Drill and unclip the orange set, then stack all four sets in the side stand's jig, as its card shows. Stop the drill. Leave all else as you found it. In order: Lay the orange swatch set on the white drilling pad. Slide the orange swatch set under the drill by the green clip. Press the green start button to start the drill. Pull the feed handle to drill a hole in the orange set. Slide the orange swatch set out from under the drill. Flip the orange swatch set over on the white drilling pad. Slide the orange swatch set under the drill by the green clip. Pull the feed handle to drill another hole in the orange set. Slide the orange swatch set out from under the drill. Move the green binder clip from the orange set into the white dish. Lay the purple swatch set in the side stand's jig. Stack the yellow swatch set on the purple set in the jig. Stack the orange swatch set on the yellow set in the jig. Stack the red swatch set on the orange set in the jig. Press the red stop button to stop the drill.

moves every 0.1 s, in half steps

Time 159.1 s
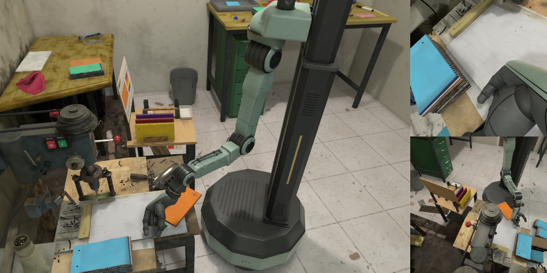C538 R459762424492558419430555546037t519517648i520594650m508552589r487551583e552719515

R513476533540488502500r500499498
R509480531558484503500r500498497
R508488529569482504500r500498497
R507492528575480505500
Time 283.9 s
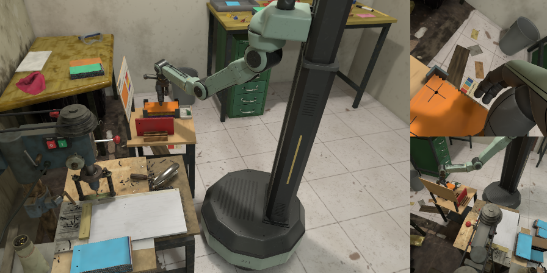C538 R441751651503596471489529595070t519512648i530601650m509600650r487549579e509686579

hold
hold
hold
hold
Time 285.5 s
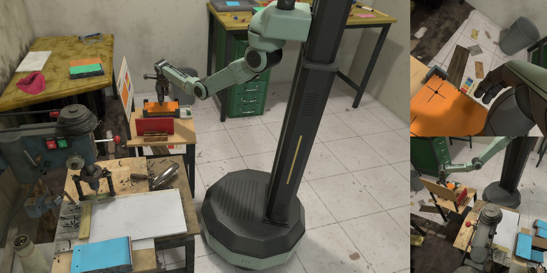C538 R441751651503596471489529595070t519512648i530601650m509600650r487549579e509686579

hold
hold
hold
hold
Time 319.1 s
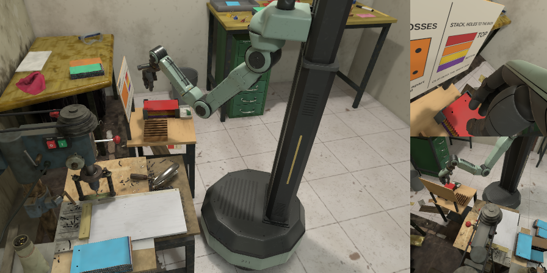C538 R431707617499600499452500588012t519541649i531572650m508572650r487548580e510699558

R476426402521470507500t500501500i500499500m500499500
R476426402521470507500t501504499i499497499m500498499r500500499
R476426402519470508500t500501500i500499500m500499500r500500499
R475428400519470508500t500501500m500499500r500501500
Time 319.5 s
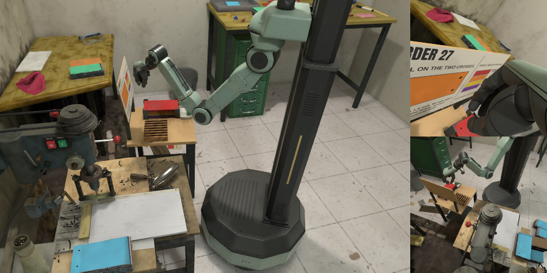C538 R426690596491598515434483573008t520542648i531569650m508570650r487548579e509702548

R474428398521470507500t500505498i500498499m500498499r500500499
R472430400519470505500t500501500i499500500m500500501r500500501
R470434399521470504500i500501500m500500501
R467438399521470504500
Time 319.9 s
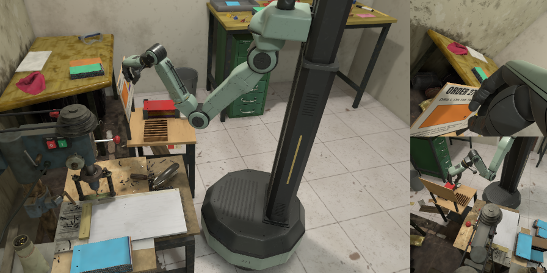C538 R418675574483594529420470553007t520543648i530569650m508570650r487549580e503700538

R464440399520470502500
R463444397518470501500t500499500
R459448395520472500500
R457452396522472498500
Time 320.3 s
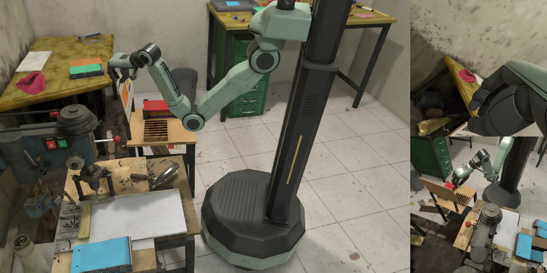C538 R409662552476589539411463528008t519542648i531570650m508570650r487549580e496696527

R456454395522472498500
R456456395520472497500
R456456395520474497500
R456458395520474497500
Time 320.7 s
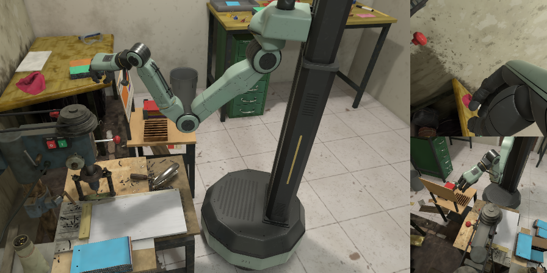C538 R398652529470583548407464503008t519542648i531570650m508570650r487549580e489688514

R455462393522474496500
R453464392523476497500
R456466392522476498500
R456468392520476497500
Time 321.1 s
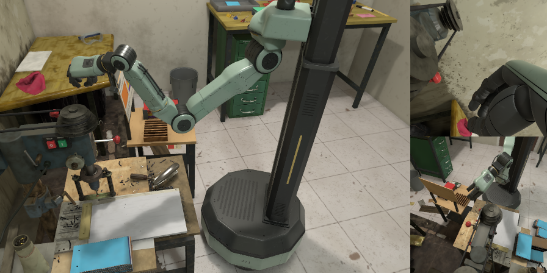C538 R387644505463575555407469480009t519542648i531570650m508570650r487549580e484679501

R455472390520478497500
R457480389522480498500
R458486388522480498500
R459492385520480500500
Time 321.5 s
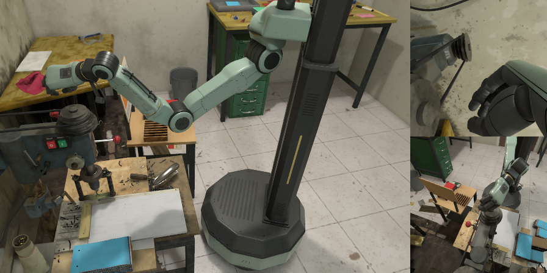C538 R377639480457566562410477462009t519542648i531570650m508570650r487549580e482668488

R459500385518480501500
R463508387520480502500
R465520387519480505500
R469540392519478508500
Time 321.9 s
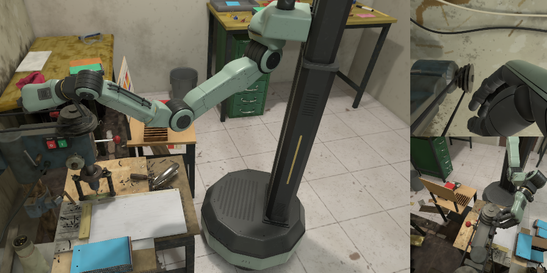C538 R368641455447555564417484446009t519542648i531570650m508570650r487549580e482658476

R477566406517478509500
R492590428515478513500
R507612457514476517500
R517622486514478517500
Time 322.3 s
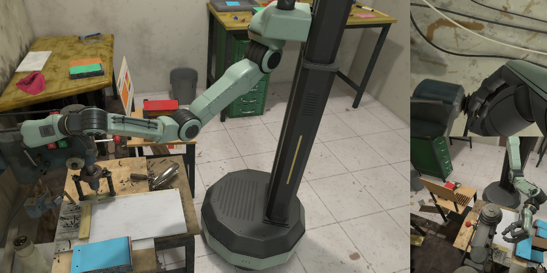C538 R366661441432541561429484432009t519542648i531570650m508570650r487549580e489667474

R522614508511480517500
R522594518508484514500
R518566519505490509500
R511538514504494505500
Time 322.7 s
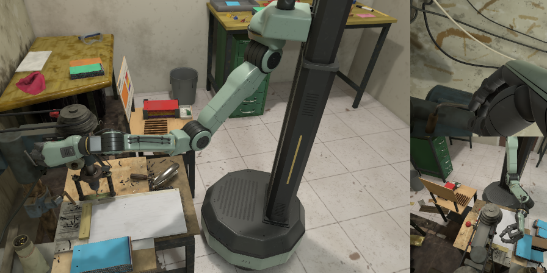C538 R370678443423531555438482424009t519542648i531570650m508570650r487549580e500686482

R505516506
hold
R500500500500500500500
hold
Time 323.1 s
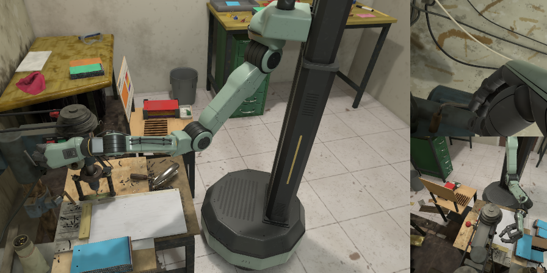C538 R370680444422531555439483423009t519542648i531570650m508570650r487549580e501688483

hold
hold
hold
hold
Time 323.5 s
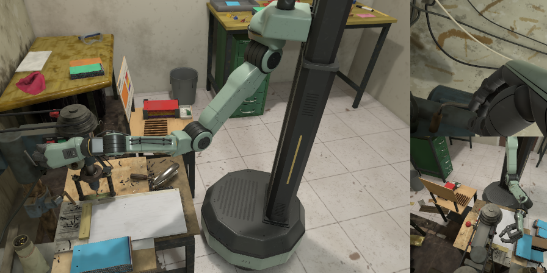C538 R370680444422531555439483423009t519542648i531570650m508570650r487549580e501688483

hold
hold
hold
hold
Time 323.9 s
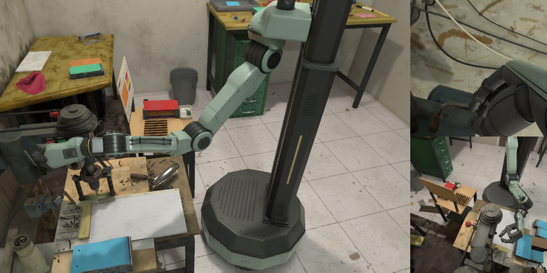C538 R370680444422531555439483423009t519542648i531570650m508570650r487549580e501688483

R495500517
R492502532
R491502535
R494500528
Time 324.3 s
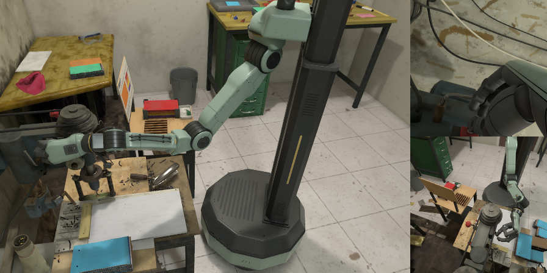C538 R369680450422531555439483423008t519542648i531570650m508570650r487549580e501689486

R494500522
R496500521
R494500522
R493500523
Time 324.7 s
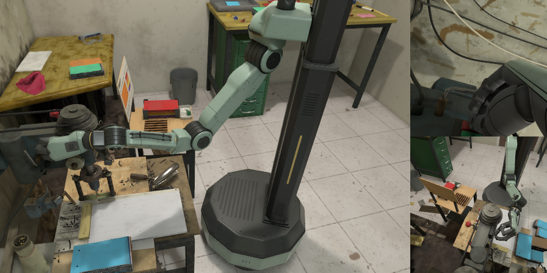C538 R369680453422531554439483423002t522549647i531570650m508570650r487549580e501691488

Rt498494502
R492502516t496490503
Rt496488504
Rt495485504
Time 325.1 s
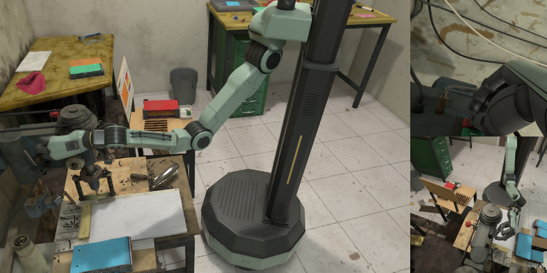C538 R369680454422531554439482423000t522552646i531570650m508570650r487549580e501691489

Rt494483505
Rt494481505
Rt493479505
R497500502t493473504i500503500m500504499
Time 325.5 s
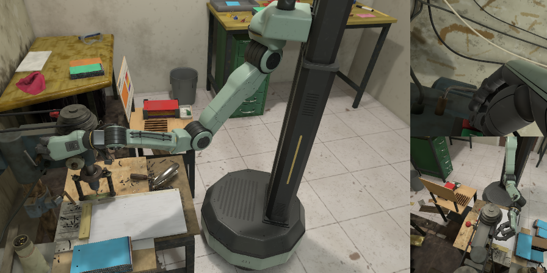C538 R369680453422531554439482423000t521551647i531570650m508570650r487549580e501691489

R501500479t493467504i500507501m500507500
R516500459t494463502i500510500m500510500
R537500450t495464500i500511500m500511500
R565500460t498472497i500511500m500511500
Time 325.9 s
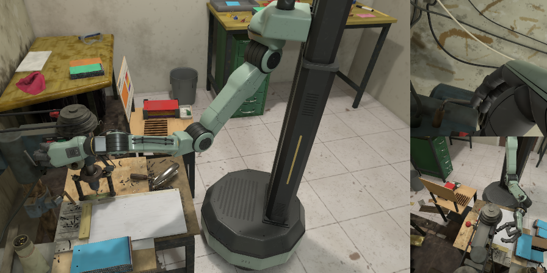C538 R374680445422531555439483423052t515511649i531582650m508582650r487549580e502690485

R594500480t501488498i500510500m500511500
R610500495t504510500m500507500
R608498499t504517501
R591500500t503514501
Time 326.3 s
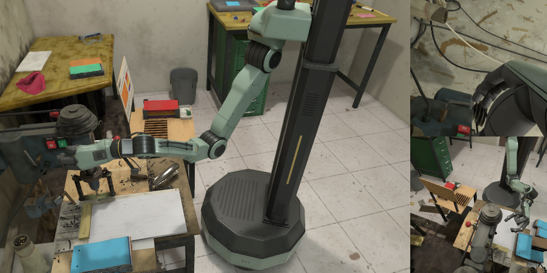C538 R397680442422531554439482423054t519517649i531590650m508591650r487549580e516700486

R562502502
R536502504
R515500503t500501500
hold
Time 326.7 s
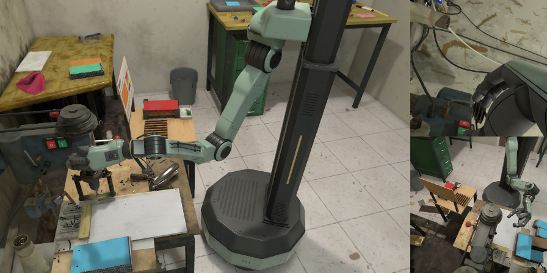C538 R404680443422531555439483423051t519521649i531590650m508591650r487549580e522704488

hold
hold
hold
hold
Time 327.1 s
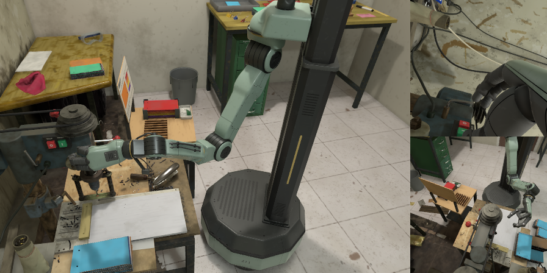C538 R404680442422531555439483423050t520521649i531590650m508591650r487549580e522704487

hold
hold
hold
hold
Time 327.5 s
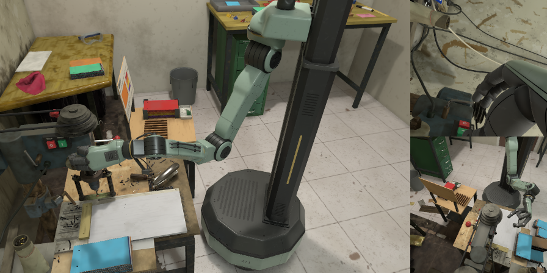C538 R404680442422531555439483423050t520521649i531590650m508591650r487549580e522704487

hold
hold
hold
hold
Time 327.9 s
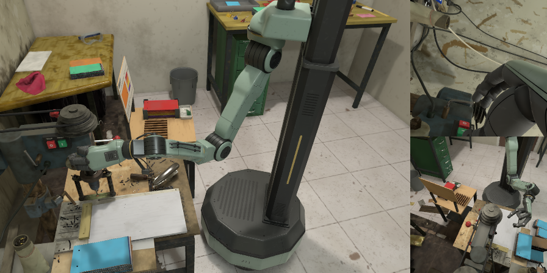C538 R404680442422531555439483423050t520521649i531590650m508591650r487549580e522704487

hold
hold
hold
hold
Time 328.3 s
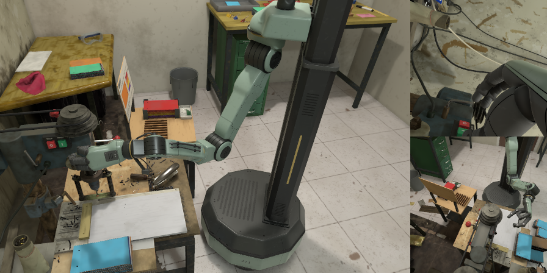C538 R404680442422531555439483423050t520521649i531590650m508591650r487549580e522704487

hold
hold
hold
hold
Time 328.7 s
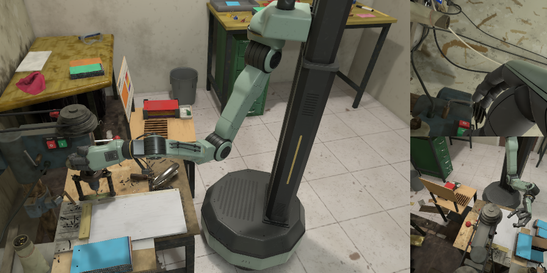C538 R404680442422531555439483423050t520521649i531590650m508591650r487549580e522704487

hold
hold
hold
hold
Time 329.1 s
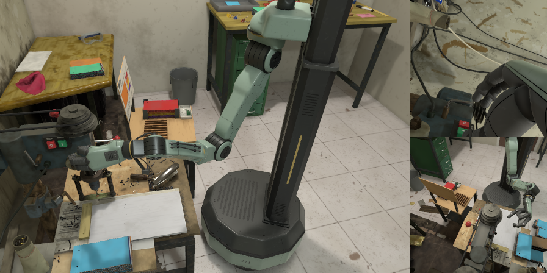C538 R404680442422531555439483423050t520521649i531590650m508591650r487549580e522704487

hold
hold
hold
hold
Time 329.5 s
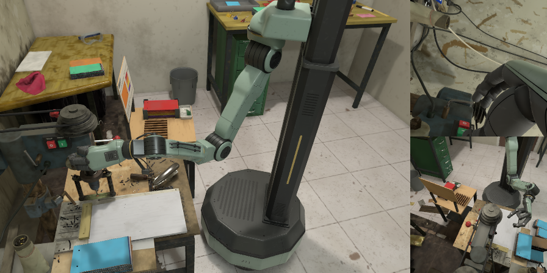C538 R404680442422531555439483423050t520521649i531590650m508591650r487549580e522704487

done
